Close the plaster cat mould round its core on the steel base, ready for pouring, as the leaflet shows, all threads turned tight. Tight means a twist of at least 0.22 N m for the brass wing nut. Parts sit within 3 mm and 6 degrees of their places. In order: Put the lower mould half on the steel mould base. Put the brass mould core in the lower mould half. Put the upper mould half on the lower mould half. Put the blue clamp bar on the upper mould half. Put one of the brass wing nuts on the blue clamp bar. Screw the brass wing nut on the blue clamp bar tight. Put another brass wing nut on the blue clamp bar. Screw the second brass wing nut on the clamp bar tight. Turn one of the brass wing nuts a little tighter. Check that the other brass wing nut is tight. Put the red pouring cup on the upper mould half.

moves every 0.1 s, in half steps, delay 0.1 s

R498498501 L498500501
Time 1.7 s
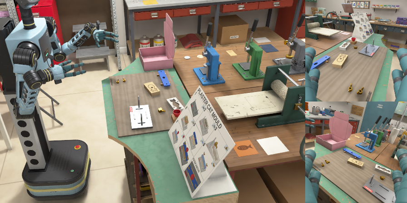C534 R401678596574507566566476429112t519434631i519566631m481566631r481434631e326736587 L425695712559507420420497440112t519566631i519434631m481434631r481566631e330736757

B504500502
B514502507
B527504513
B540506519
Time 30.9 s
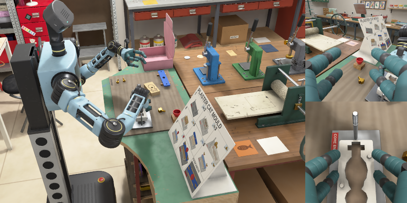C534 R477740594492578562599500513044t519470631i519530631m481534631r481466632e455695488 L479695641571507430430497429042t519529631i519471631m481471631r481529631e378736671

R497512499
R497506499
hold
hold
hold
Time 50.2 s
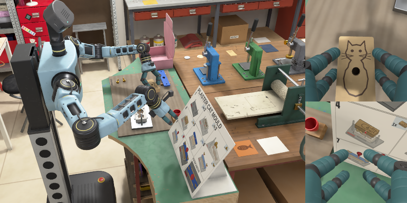C534 R515717540549582529551500414021t519482631i519518631m481518631r481481631e436677468 L494740656523582448409500459045t519531631i519469631m481465632r481535632e407708697

hold
Lm500515497r500485497
Lm500516497r500484497
Lm500517497
L497496495r500483497
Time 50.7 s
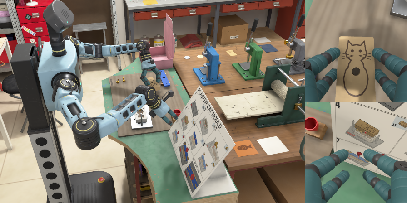C534 R515717540549582529551500414021t519482631i519518631m481518631r481481631e436677468 L494738656523582448409499459045t519531631i519469631m481465632r481534632e407707698

L491484472499504498500m500518496r500482496
L485468443499508498500m500519496
L476448405499512498500m500520496r500481496
L470432378500516500500
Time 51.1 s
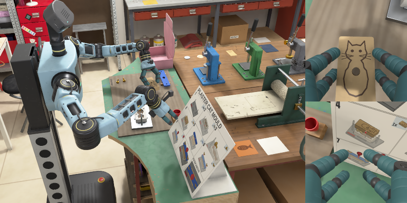C534 R515717540549582529551500414021t519482631i519518631m481518631r481481631e436677468 L493735651522582447408500461045t519531631i519469631m481466631r481534632e408707697

L464422360500518500500m500521495r500480495
L461420352500518500500m500522495r500479495
L461426347497518499500r500478495
L461436347497518499500m500523495
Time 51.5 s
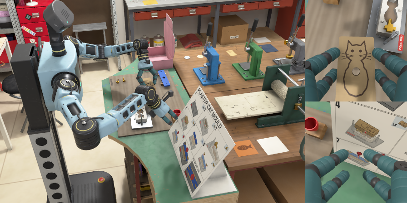C534 R515717540549582529551500414021t519482631i519518631m481518631r481481631e436677468 L488724630518582445405500470045t519531631i519469631m481466631r481534631e414707694

L461454347497520499500m500524494r500477494e569506431
L459470349497520499500e564510424
L461488355497520499500m500525494r500476494
L464502367497516499500r500475494
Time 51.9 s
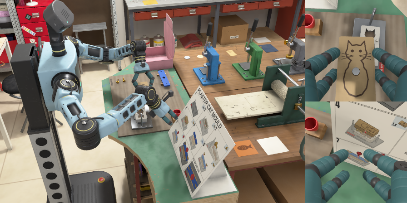C534 R515717540549582529551500414021t519482631i519518631m481518631r481481631e436677468 L483717606512581443402500479045t519531631i519469631m481466631r481534631e425707684

L471522394497514499500m500526493r500475493
L478538425m500527493r500474493
L486554459
L493562483m500528493r500473493
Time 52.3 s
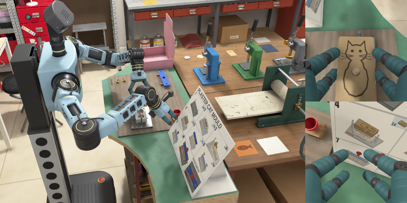C534 R515717539549582529551500414021t519482631i519518631m481518631r481481631e436677468 L479721589508581442401500486045t519531631i519469631m481466631r481534631e431709675

L495562496m500529492r500472492
L497552499500500500500
L497534502m500530492r500471492
L497518502m500530491
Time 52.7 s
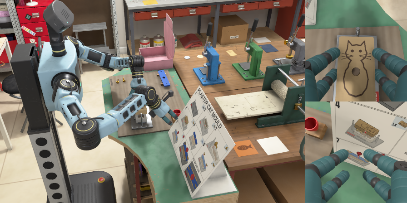C534 R515717540549582529551500414021t519482631i519518631m481518631r481481631e436677468 L478731588507581442401500487045t519531631i519469631m481466631r481534631e428713674

Lm500531491r500470491
hold
Lm500532490r500469491
Lm500533490r500469490
L498500501r500468490
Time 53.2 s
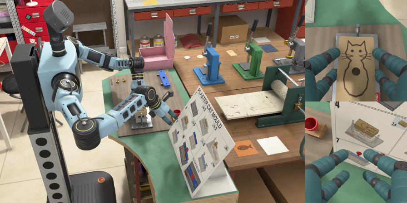C534 R515717540549582529551500414021t519482631i519518631m481518631r481481631e436677468 L478732588507581442401500487045t519531631i519469631m481466631r481534631e427714674

L498506501m500534489
L498516501502500499500r500467490
L497520502m500535488r500467489
L497522502r500466489
L494516502m500536488
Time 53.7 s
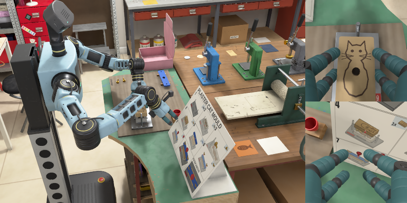C534 R515717539549582529551500414021t519482631i519518631m481518631r481481631e436677468 L478734588508581442401500487045t519531631i519469631m481466631r481534631e427714674

L492508503r500465488
L491502501m500537487r500464488
L491500501
L492500503m500538487r500463488
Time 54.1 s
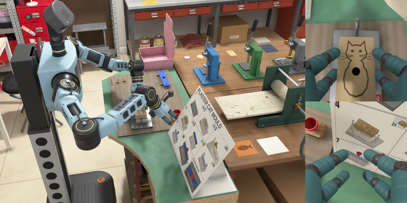C534 R515717540549582530551500414021t519482631i519518631m481518631r481481631e436677468 L478736588508581442401500487045t519531631i519469631m481466631r481534631e426715675

L496500505m500538486r500463487
L498498508m500539486e494506499
L498498508r500462486
L499500506
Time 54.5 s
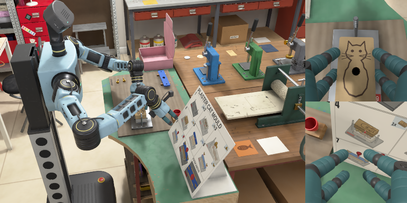C534 R515717539549582530551500414021t519482631i519518631m481518631r481481631e436677468 L478736588508581442401500487045t519531631i519469631m481466631r481534631e425716675

L500504500m500540485r500461486
L500508500
L499508498m500541485r500460485
hold
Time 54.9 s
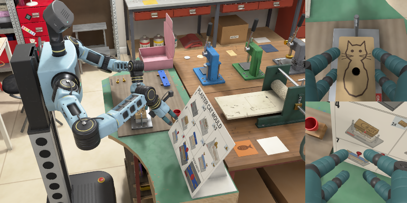C534 R515717539549582529551500414021t519482631i519518631m481518631r481481631e436677468 L478737588508581442401500487045t519531631i519469631m481466631r481534631e425716674

hold
Lm500542484r500459485
hold
Lr500459484
Lr500458484
Lt500507500i500493500m500536488r500464488
Lt500512500i500488500m500530491r500470491
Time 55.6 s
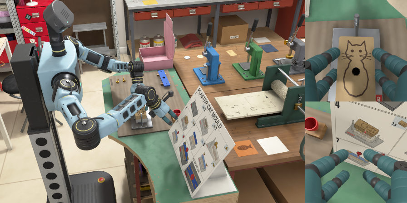C534 R515717540549582529551500414021t519482631i519518631m481518631r481481631e436677468 L478737588508581442401500487045t519531631i519469631m481466631r481534631e425716674

Lt500511500i500489500m500529492r500471492
Lm500527493r500473493
Lm500526493r500474493
Lm500524494r500476494
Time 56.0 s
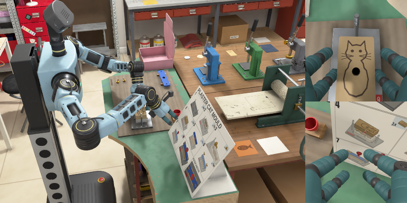C534 R515717540549582529551500414021t519482631i519518631m481518631r481481631e436677468 L478737588508581442401500487069t519543631i519458631m481466631r481534631e425716674

Lm500523495r500478495
Lm500521495r500479495
Lm500520496r500481496
Lm500518496r500482496
Lm500516497r500484497
Lm500515497r500485497
Lm500513497r500487497
Lm500512498r500488498
Lm500510498r500490498
Lm500509499r500491499
Lm500507499r500493499
Lm500506499r500495499
Lm500504499r500496499
Lm500503500r500497500
Lm500501500r500499500
Lm500500499r500500501
Lm500499500r500501500
Lm500498500r500502500
Lm500497501r500503500
Lm500495501r500505500
R503496498 L498496501t500495500i500504500m500502500r500498500
R532484473 L498484501
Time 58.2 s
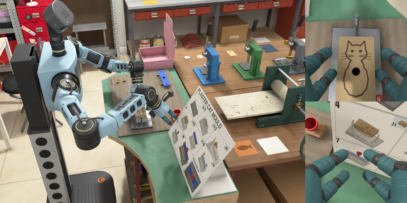C534 R515717539549582529551500414021t519482631i519518631m481518631r481481631e436677468 L478737588508581442401500487069t519543631i519458631m481461631r481539631e425716674

R567470442 L498468501t500495500i500504500
R595452406 L497450502t500496500i500504500
R602440384 L497438502t500495499i500508499m500508499r500492499
R581436374 L497436502t500488498i500518497m500519497r500481497
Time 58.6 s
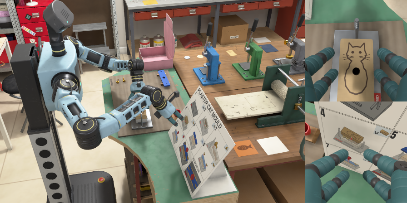C534 R524714533549582530551500414021t519482631i519518631m481518631r481481631e437677469 L478734588508581442401500487059t519537631i519462631m481464631r481536631e426715674

R548442380 L498440501t500500501i500501500m500499500r500501500
R511460396 L498458501t500504501
R487480417 L496476501
R481494448
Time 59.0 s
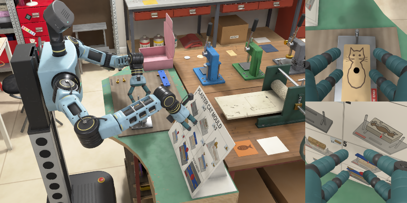C534 R534705514549582530552501414021t519482631i519518631m481518631r481481631e438676469 L478725588508581442401500487049t519534631i519468631m481469631r481531631e429712674

Li500498500
hold
hold
hold
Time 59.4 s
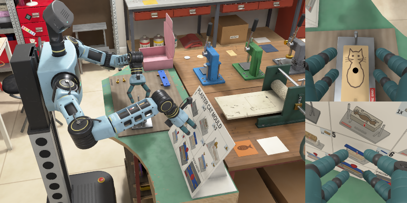C534 R532705507549582530551500414021t519482631i519518631m481518631r481481631e434675467 L478724588508581442401500487055t519536631i519465631m481465631r481535631e430711674

R496498501
hold
B500506497
B499517491
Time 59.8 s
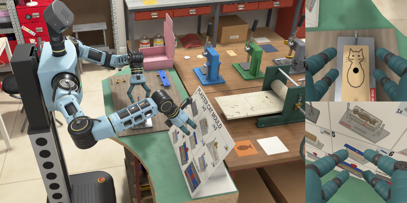C534 R532705507549582530551500414021t519482631i519518631m481518631r481481631e433675466 L478724588508581442401500487055t519536631i519465631m481465631r481535631e430711674

B498529484
B497540479
B497550474
B497558470
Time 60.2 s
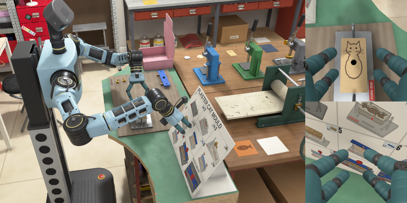C534 R526705511550582528548500412021t519482631i519518631m481518631r481481631e426675475 L475724594505581442400500491055t519536631i519465631m481465631r481535631e430711683

B497564466
B497567465
B497567464
B497565465
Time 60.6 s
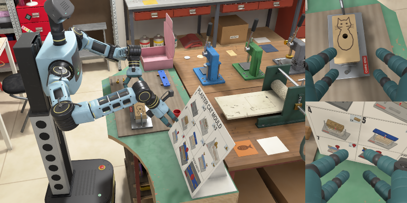C534 R511705525553582522538500408021t519482631i519518631m481518631r481481631e406675502 L470724612499581442400500502055t519536631i519465631m481465631r481535631e435711707

B497562467
B497556471
B497547475
B498537481
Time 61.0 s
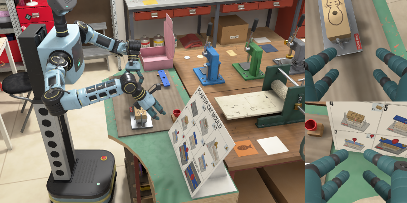C534 R500705537555582517529500404021t519482631i519518631m481518631r481481631e393675522 L466724628494581442401500511055t519536631i519465631m481465631r481535631e441711724

B499526487
B499514493
L499500496
hold
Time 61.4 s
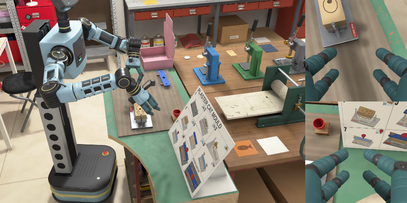C534 R496705542555582515526500403021t519482631i519518631m481518631r481481631e390675529 L466724635492581442401500514055t519536631i519465631m481465631r481535631e443711729

hold
hold
hold
hold
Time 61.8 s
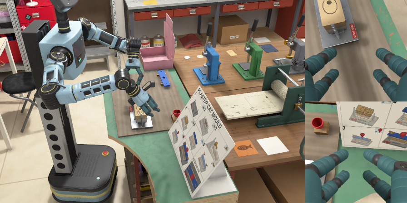C534 R496705541555582515526500403021t519482631i519518631m481518631r481481631e390675529 L466724633492581443401500514055t519536631i519465631m481465631r481535631e443711729

hold
hold
L520504525500496500500
L543510553500490500500
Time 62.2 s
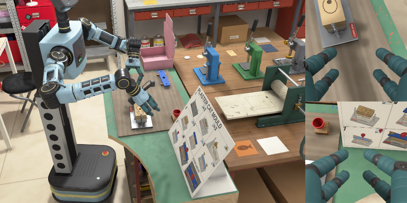C534 R496705541555582515526500403021t519482631i519518631m481518631r481481631e390675529 L466724634492581442401500514055t519536631i519465631m481465631r481535631e442711730

L573518586500484500500
L592524606500480500500
L604528620502478499500
L608528625502478499500
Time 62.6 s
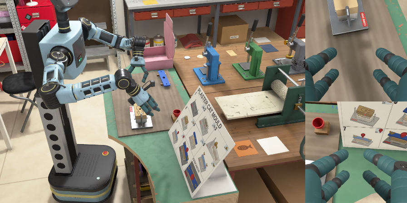C534 R496705541555582515526500403021t519482631i519518631m481518631r481481631e390675529 L475726644495581442400500508055t519536631i519465631m481465631r481535631e440710737

L610528628502478499500
L610528628502476499500e486488539
L613530629502476499500
L610528626502476499500
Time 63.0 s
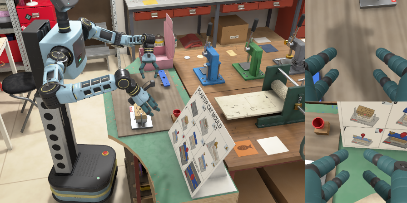C534 R496705541555582515526500403021t519482631i519518631m481518631r481481631e390675529 L492731663502581442400500496055t519536631i519465631m481465631r481535631e437708745

L598526615502478499500
L581520597502482499500
L555514566502488499500
hold
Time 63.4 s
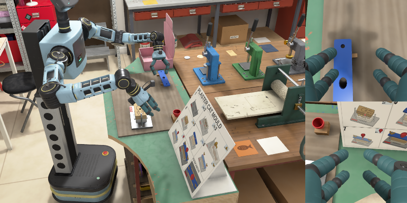C534 R496705541555582515526500403021t519482631i519518631m481518631r481481631e390675529 L509735683509582443401500484055t519536631i519465631m481465631r481535631e437705748

hold
hold
hold
hold
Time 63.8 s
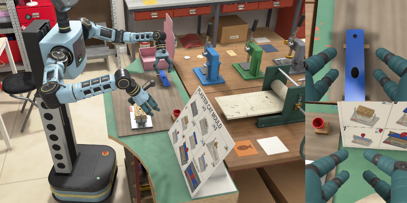C534 R496705541555582515526500403021t519482631i519518631m481518631r481481631e390675529 L512736685510582444402500482055t519536631i519465631m481465631r481535631e438705748

L499506503500498500500
L501518504
L501536504
L501550502
L501552502
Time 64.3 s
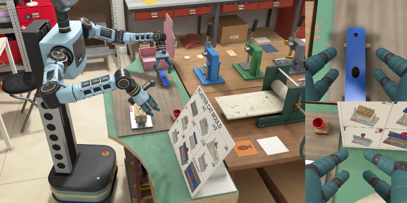C534 R496705541555582515526500403021t519482631i519518631m481518631r481481631e390675529 L512738686511582444402500481055t519536631i519465631m481465631r481535631e437706748

L499544503
L498528504
L497516502
hold
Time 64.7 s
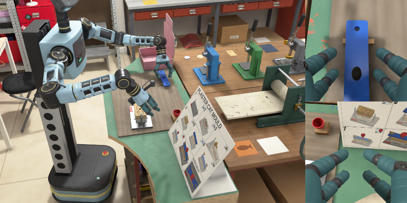C534 R496705541555582515526500403021t519482631i519518631m481518631r481481631e390675529 L513745686511582444402500481055t519536631i519465631m481465631r481535631e437708747

Lt500494500i500506500m500506500r500494500
Lt500488500i500512500m500512500r500488500
Lt500488500i500512500m500512500r500488500
L498498501t500496499i500506499m500506499r500494499
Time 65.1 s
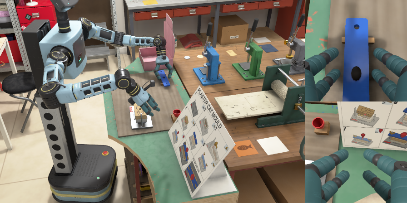C534 R496705541555582515526500403021t519482631i519518631m481518631r481481631e390675529 L513746686511582444402500481045t519530631i519469631m481469631r481531631e436708747

Lt500489497i500518495m500517495r500482495
Lt500482493i500528488m500530488r500469488
Lt500480492i500529486m500534485r500466485
Lt500491496i500514493m500529488r500471488
